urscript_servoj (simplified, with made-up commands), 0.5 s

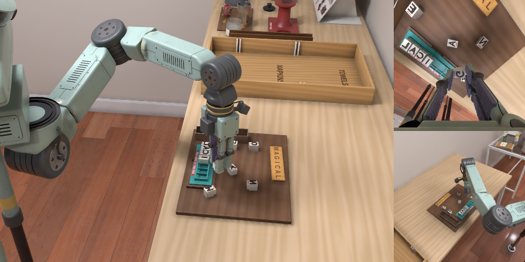R joints -55 110 77 113 66 93 -81, 647 -48 97, 0 -1 -100, 34 -94 1, 25. Torso joints 618. Base. Camera 332 -954 852, 22 79 -57, 96 -27 0
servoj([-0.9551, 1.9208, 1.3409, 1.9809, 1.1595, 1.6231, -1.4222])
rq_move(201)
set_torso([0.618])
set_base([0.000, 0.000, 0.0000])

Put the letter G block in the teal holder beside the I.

servoj([-1.1499, 1.9296, 1.3533, 2.0598, 1.1488, 1.5842, -2.1016])
rq_move(218)
set_torso([0.619])
